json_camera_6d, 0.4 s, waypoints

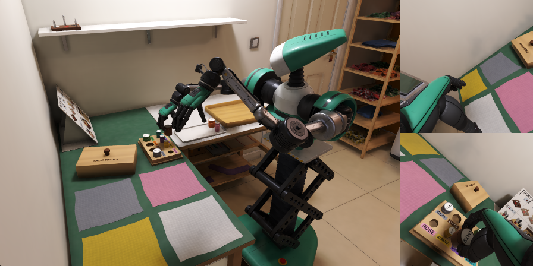R -173 -30 1501, 0 88 47, -86 24 -45, 35, tips 15 20 124, 23 69 125, 7 71 125, -10 43 56, -22 42 51. L -35 -36 1005, 0 89 46, 86 -24 45, 96, tips 15 12 123, 21 -106 124, 4 -106 125, -13 -107 122, -28 -104 102. Base. Camera 815, 0 -88 -47
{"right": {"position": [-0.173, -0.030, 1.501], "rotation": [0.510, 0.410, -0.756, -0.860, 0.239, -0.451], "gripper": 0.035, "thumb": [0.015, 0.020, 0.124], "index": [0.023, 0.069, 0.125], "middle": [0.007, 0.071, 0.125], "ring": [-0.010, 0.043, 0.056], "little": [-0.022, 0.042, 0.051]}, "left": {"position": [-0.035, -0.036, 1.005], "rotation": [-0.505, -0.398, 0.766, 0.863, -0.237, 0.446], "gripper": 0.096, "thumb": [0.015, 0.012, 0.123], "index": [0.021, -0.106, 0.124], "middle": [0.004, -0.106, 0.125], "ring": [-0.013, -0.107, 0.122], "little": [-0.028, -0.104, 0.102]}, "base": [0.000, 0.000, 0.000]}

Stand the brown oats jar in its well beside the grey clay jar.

{"right": {"position": [-0.239, -0.002, 1.460], "rotation": [0.443, 0.423, -0.791, -0.897, 0.202, -0.394], "gripper": 0.021, "thumb": [0.016, 0.042, 0.119], "index": [0.022, 0.060, 0.123], "middle": [0.006, 0.059, 0.121], "ring": [-0.010, 0.042, 0.056], "little": [-0.022, 0.042, 0.051]}, "left": {"position": [-0.035, -0.036, 1.005], "rotation": [-0.505, -0.399, 0.766, 0.863, -0.237, 0.445], "gripper": 0.096, "thumb": [0.015, 0.012, 0.123], "index": [0.021, -0.106, 0.124], "middle": [0.004, -0.106, 0.125], "ring": [-0.013, -0.107, 0.122], "little": [-0.028, -0.104, 0.102]}, "base": [0.000, 0.000, 0.000]}
